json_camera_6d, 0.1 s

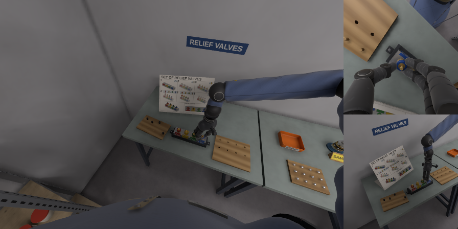R 210 140 844, 0 64 77, -97 19 -16, 19, tips 0 -22 176, 15 20 178, -15 20 178. Base. Camera 822, 0 -64 -77
{"arm": {"position": [0.210, 0.140, 0.844], "rotation": [0.245, 0.749, -0.616, -0.970, 0.189, -0.156], "gripper": 0.019, "thumb": [0.000, -0.022, 0.176], "index": [0.015, 0.020, 0.178], "middle": [-0.015, 0.020, 0.178]}, "base": [0.000, 0.000, 0.000]}

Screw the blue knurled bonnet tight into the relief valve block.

{"arm": {"position": [0.209, 0.140, 0.844], "rotation": [0.525, 0.655, -0.543, -0.851, 0.408, -0.331], "gripper": 0.026, "thumb": [0.000, -0.026, 0.176], "index": [0.015, 0.024, 0.178], "middle": [-0.015, 0.024, 0.178]}, "base": [0.000, 0.000, 0.000]}
